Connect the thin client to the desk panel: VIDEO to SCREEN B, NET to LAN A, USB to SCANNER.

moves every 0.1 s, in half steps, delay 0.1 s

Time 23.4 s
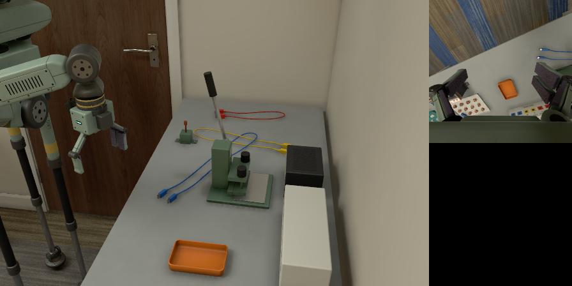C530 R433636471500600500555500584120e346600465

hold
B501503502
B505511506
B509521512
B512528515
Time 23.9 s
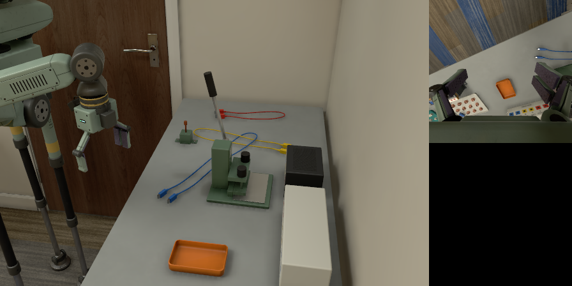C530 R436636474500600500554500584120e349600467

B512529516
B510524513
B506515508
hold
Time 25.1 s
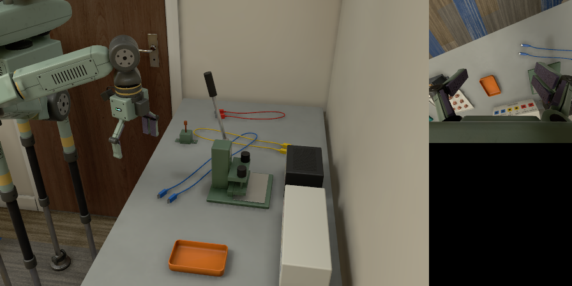C530 R451636489500600500550500587117e365600477

R519520588500502500460
R523524610498512501460
R523526618497524503460e562490507
R522528623495534505460e587504505
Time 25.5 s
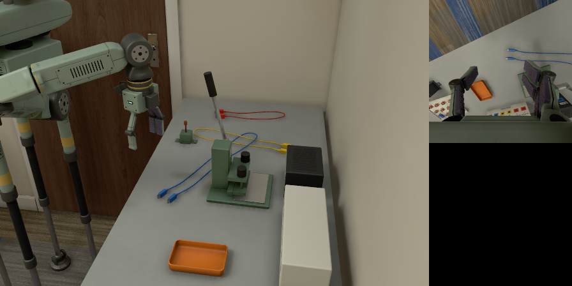C530 R455640508499600499555502583084e371598478

R523530624493544506461e605510510
R524528620492554509500e612508520
R523528626493562510500e621502536
R524528622495564512500e619506545
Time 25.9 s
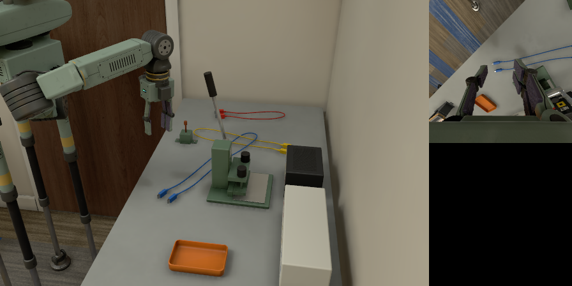C530 R460647535492600494580510559047e393598481

R527528623495570512500e618506556
R531528622496574514500e614518559
R535528623498576515500e603520564
R540530620502576516500e592532561
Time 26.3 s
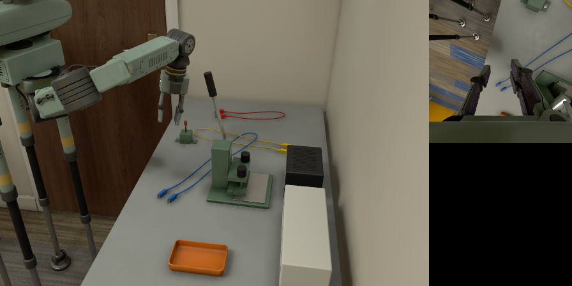C530 R466653562479598497597521511040e419600493

R543528617504578515500e577530559
R546530618506578515500e566532556
R548530619508578514500e560544551
R550528617512576513500e548540545
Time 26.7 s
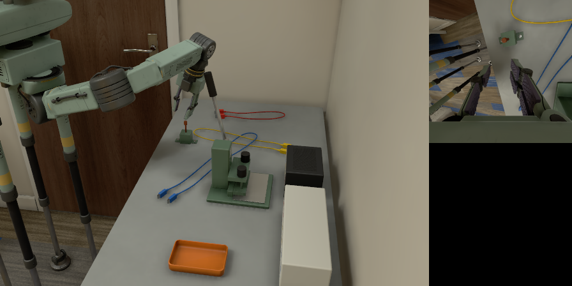C530 R476659588470594514585533458040e437606507

R552530618513576511500
R554530618513572509500
R559534614514568506500
R571542603514564504500
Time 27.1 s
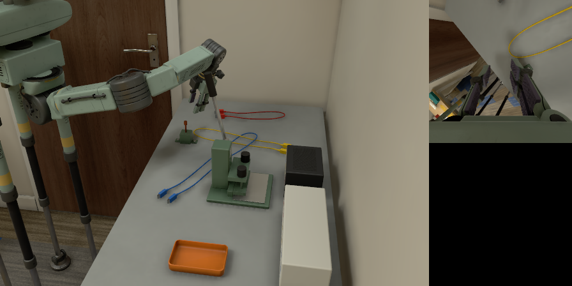C530 R486666613475590536549544425040e446612518

R581548587513558502500
R586552569513548501500
R588554554510538499500
R572544536506526498500
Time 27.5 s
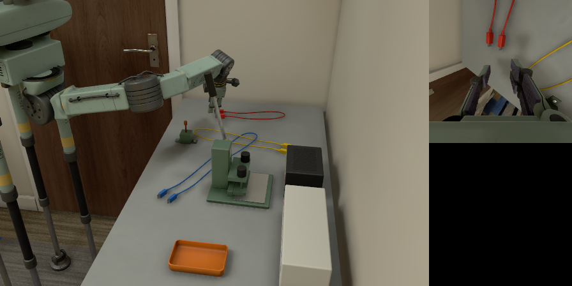C530 R503676631489586550516551416040e453618528

R549530519503516497500
R531516508
R520508503501504498500
R510504499
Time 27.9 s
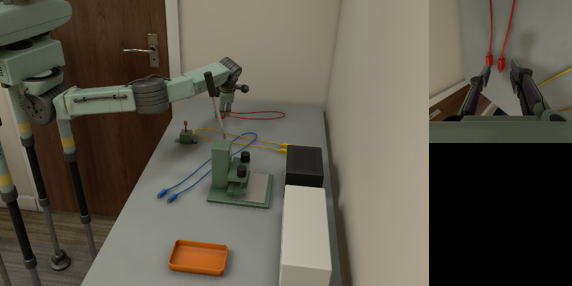C530 R512682636494585552509553415040e456623535

hold
hold
R502500499
hold
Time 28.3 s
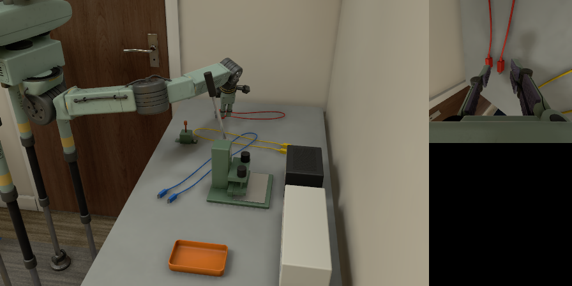C530 R512683636495585553508553416040e456623536

hold
hold
R499508502500500500482
R495516505500502500500
R494524508
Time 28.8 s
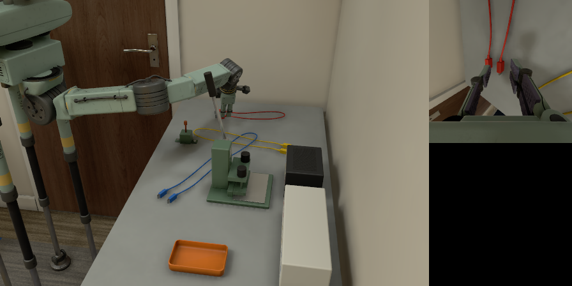C530 R512684636495585553508553416036e456624536

R496526507500504500500
R498524509
R498518509
R500516506
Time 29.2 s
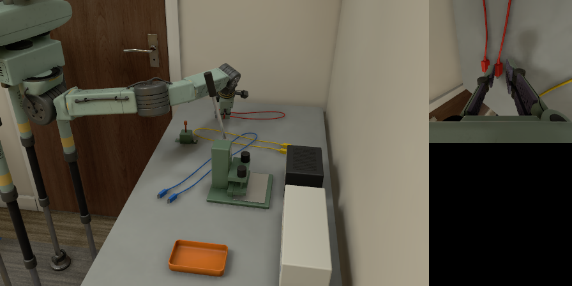C530 R512689638496585553506553415022e457626536

R499518504
R500512506
R499504513
R499506517
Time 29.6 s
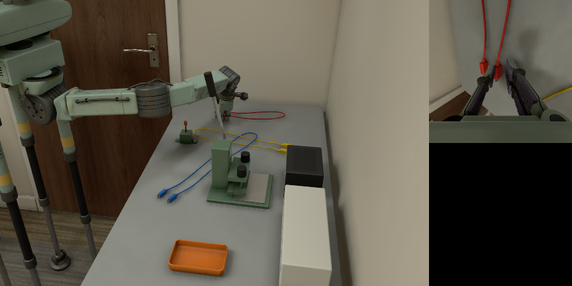C530 R512691639496585553506553416022e457627537

R498508515
R498510513492500500500
R498510513483500499500
R499510511472500497500
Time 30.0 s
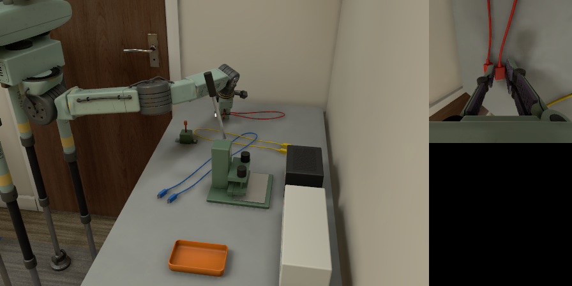C530 R511691643496586550506551414023e458627541

R502504506468500497500
R500504506466500497500
R500504506466500497500
R500504506466500497500
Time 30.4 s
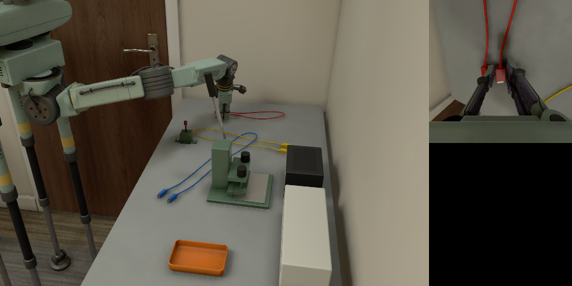C530 R511693644498596529507529405022e458620554

R500504506466500497500
R500504506468500497500
R499502504472500497478
R501500504483500499500
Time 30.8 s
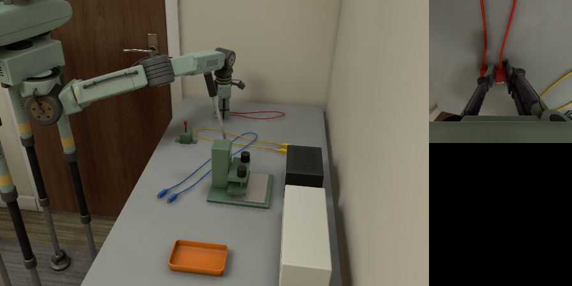C530 R511693646499600505508505400022e457618570

R502500501
hold
hold
hold
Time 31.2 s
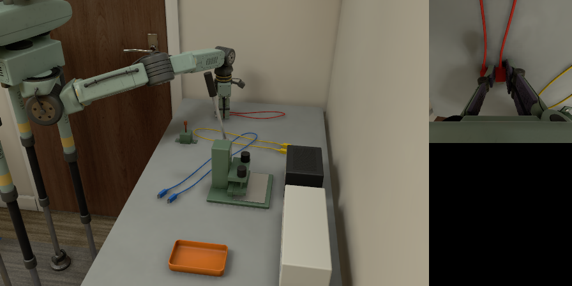C530 R511693646500600500508500400021e456618575

hold
hold
R500492500
R500476500
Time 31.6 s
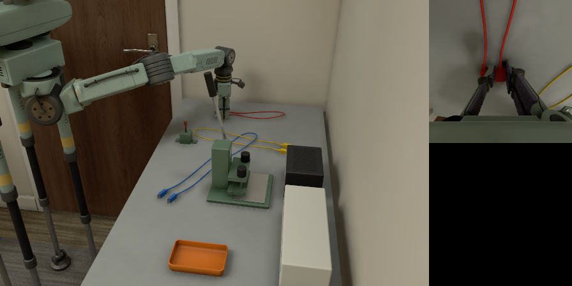C530 R511693646500600500508500400020e456618575

R500444500500498500500
R498416499500494500500
R496392493500480500500
R490386488500464500500
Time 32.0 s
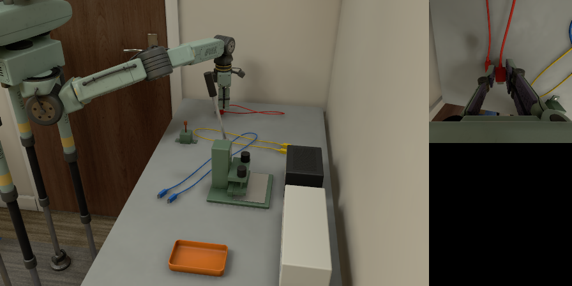C530 R511680645500600500511500401020e455613575

R484382482498450501500
R478388473498442501500e490464472
R471388465500434500500e494470456
R467394457501432502500e493470454
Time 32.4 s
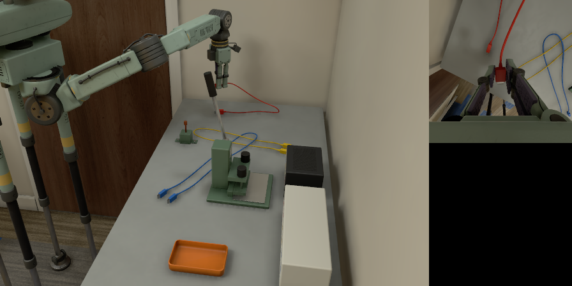C530 R507655641501600500548500412020e452604571

R463396457499432502500e485464461
R463396457498434501500
R465404458498444501500
R469412463499454502500
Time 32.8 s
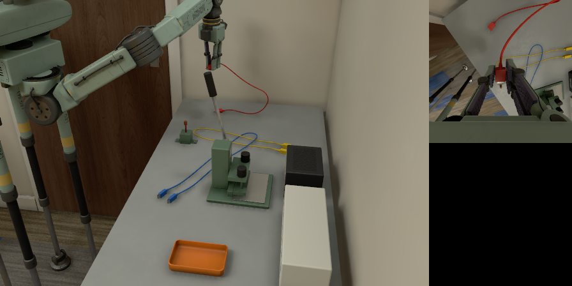C530 R499632632501600500584500445020e449596561

R475432472499468502500
R484454480500482500500
R491474490500492500500
R495486495
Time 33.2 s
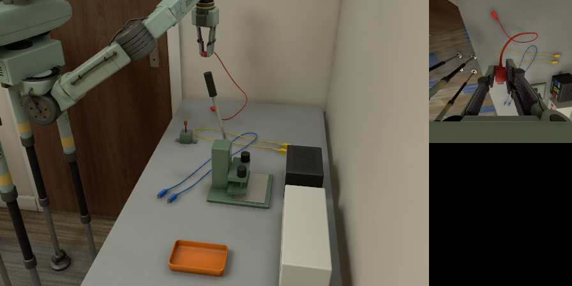C530 R495619626500600500593500464020e446589557

R498494499
R499498498500500500500
hold
hold
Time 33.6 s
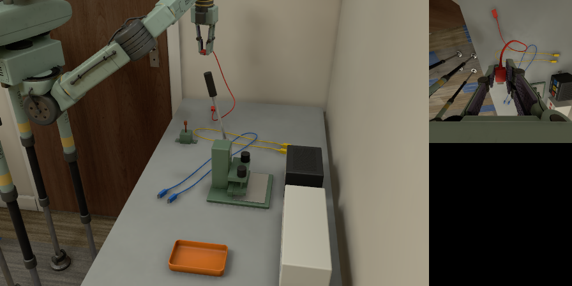C530 R494617625500600500593500464020e445589557

hold
hold
hold
hold
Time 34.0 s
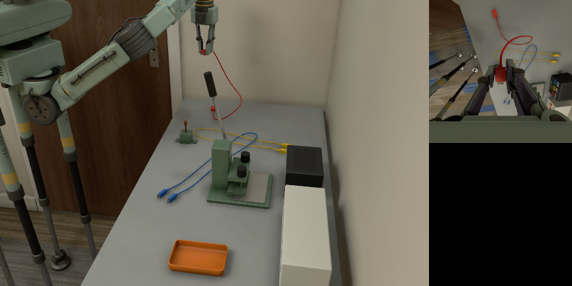C530 R494617625500600500593500464020e445589557

B503503500
B510510500
B519520500
B527528500
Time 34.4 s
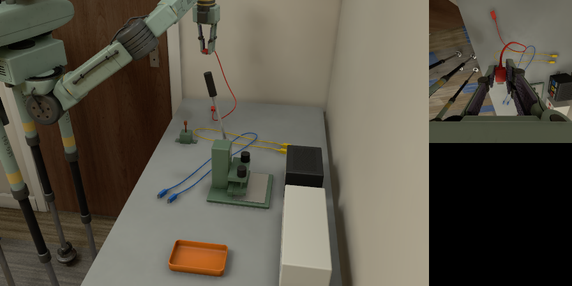C530 R497617626501600500593500464020e447589557

B530531500
B528529500
B522523500
B514514500
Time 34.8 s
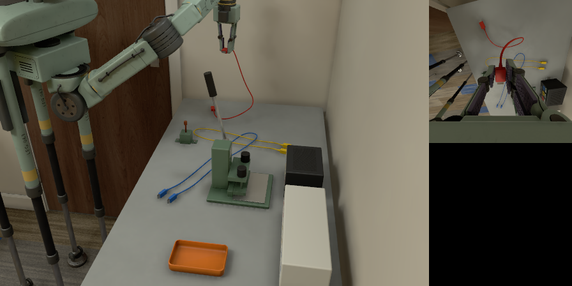C530 R515618631500600500593500464020e464589562

hold
R498498499
hold
hold
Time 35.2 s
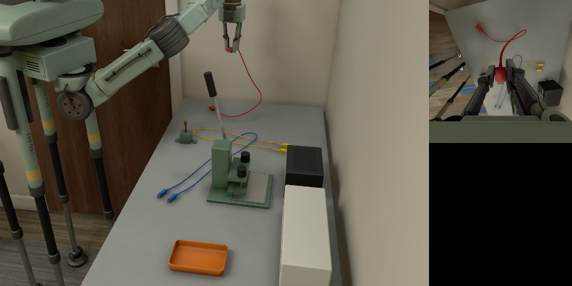C530 R518617632500600500593500464020e469589564

hold
hold
hold
hold
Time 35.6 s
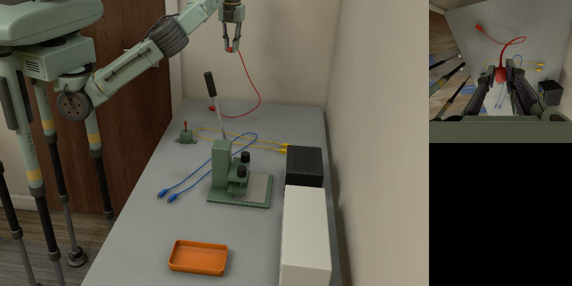C530 R518618632500600500593500464020e469589563

hold
hold
hold
hold
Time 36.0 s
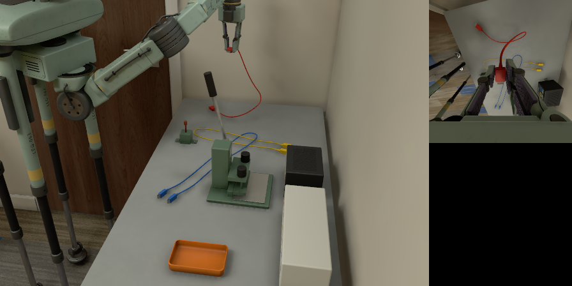C530 R518618632500600500593500464020e469589563

R501500489500498500500
R505500474500496500500e507512479
R512498440500488500500e509518452
R519500407500478500500e502514427
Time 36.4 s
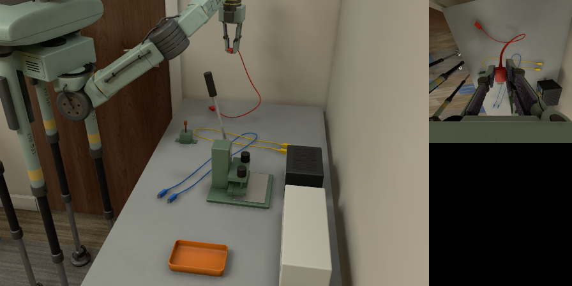C530 R518618629500600500594500467020e469590561

R522498381499468498500e493510410
R524498373499460498500
R524498371499452498500
R524498373499448498500
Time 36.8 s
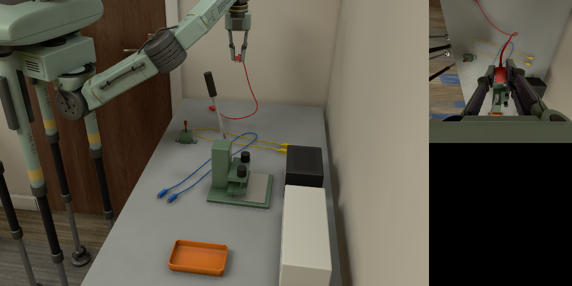C530 R523617603502600501600498492020e468592543

R526498372499446498500e475512428
R527502370499442498500e473510433
R528504371499440498500
R528506371499438498500
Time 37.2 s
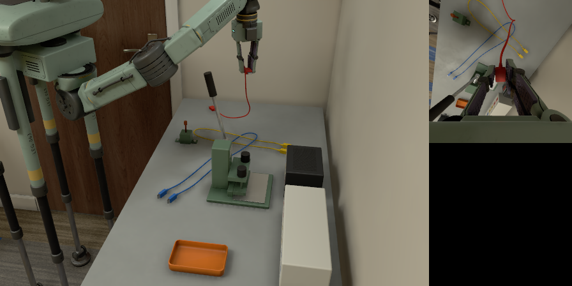C530 R529617575503600502594496533020e463596526

R530510371501438498500
R530516373501438498500
R528534380501440498500
R525554385501442498500
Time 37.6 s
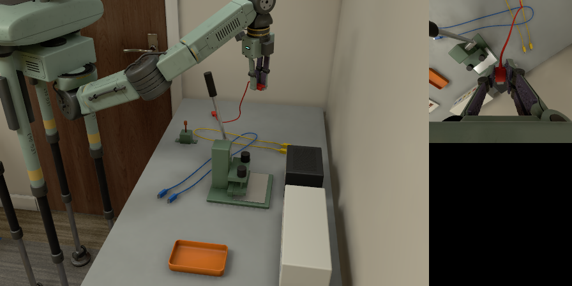C530 R535620547503600506570494571020e460601516

R519576399501446498500e486540456
R515594415499448498500e481542455
R510608433499454498500e480538458
R508618448502460499500e481544462
